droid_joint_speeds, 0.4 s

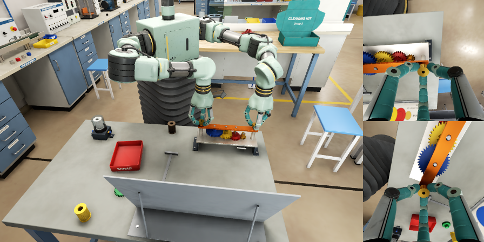R joints 102 34 -106 115 -113 92 -76, 437 -137 138, -1 -1 -100, 61 -79 0, 18, tips 0 -17 146, 16 8 146, -14 9 146. L joints 88 7 -86 61 -131 113 89, 598 20 138, 0 0 -100, 32 95 0, 18, tips 0 17 146, 15 -9 146, -14 -9 146. Torso joints 357. Base. Camera 960 -619 687, -64 46 -61, 60 80 -3

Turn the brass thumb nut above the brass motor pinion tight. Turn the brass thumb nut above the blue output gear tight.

[-0.15, 0.03, 0.23, 0.00, -0.17, 0.24, 1.86, 0.98, 0.000, 0.002, -0.002, -0.003, -0.002, -0.003, 0.003, -0.001, -0.002, 0.11, -0.01, -0.22, -0.01, 0.28, -0.17, -1.95, 0.98, 0.000, 0.000, 0.000, 0.000, 0.000, 0.000, 0.000, 0.000, 0.000, -0.006, 0.000, 0.000, 0.000]
